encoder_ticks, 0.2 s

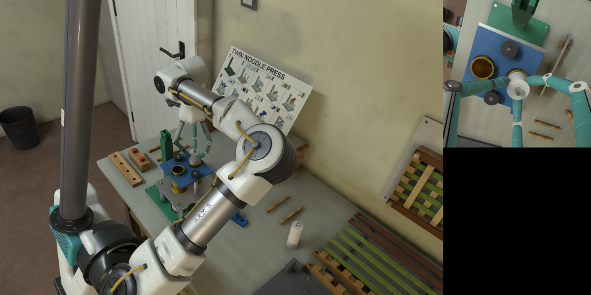R joints 146 11 -92 105 128 -86 101, 487 113 230, 2 1 -100, 99 -16 2, 28, tips 0 -19 199, 18 11 199, -18 11 199. Torso joints 152. Base. Camera 21 -544 929, 51 57 -64, 77 -64 4
3713,2178,1006,3247,3506,1068,3201,28,0,-19,199,18,11,199,-18,11,199,152,0,0,2048

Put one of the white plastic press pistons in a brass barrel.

3702,2181,995,3269,3490,1090,3211,14,0,-2,193,-9,-2,188,8,-2,189,152,0,0,2048
